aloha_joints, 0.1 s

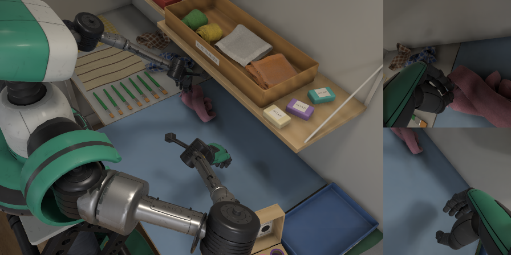R joints 87 56 -116 123 30 -50 75, 417 -124 130, 0 0 -100, 95 32 0, 40, tips 15 19 124, 21 74 125, 4 74 125, -12 75 121, -27 77 109. L joints 78 34 -111 67 46 -59 102, 603 286 57, 1 1 -100, -73 -69 -1, 1, tips 16 -43 122, 21 -59 125, 4 -58 124, -12 -55 121, -28 -57 109. Torso joints 349. Base. Camera -26 -653 1092, 38 55 -75, 83 -56 1
[1.361, 0.590, -1.938, 1.162, 0.803, -1.031, 1.780, 0.01, 0.016, -0.043, 0.122, 0.021, -0.059, 0.125, 0.004, -0.058, 0.124, -0.012, -0.055, 0.121, -0.028, -0.057, 0.109, 1.513, 0.970, -2.020, 2.148, 0.530, -0.875, 1.307, 0.41, 0.015, 0.019, 0.124, 0.021, 0.074, 0.125, 0.004, 0.074, 0.125, -0.012, 0.075, 0.121, -0.027, 0.077, 0.109, 0.349, 0.000, 0.000, 0.000]

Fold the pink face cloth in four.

[1.395, 0.643, -1.946, 1.324, 0.779, -1.110, 1.849, 0.00, 0.017, -0.052, 0.119, 0.021, -0.052, 0.122, 0.004, -0.056, 0.123, -0.012, -0.055, 0.121, -0.028, -0.057, 0.109, 1.514, 0.971, -2.020, 2.151, 0.531, -0.877, 1.306, 0.41, 0.015, 0.019, 0.124, 0.021, 0.074, 0.125, 0.004, 0.075, 0.125, -0.012, 0.076, 0.121, -0.027, 0.077, 0.109, 0.348, 0.000, 0.000, 0.000]
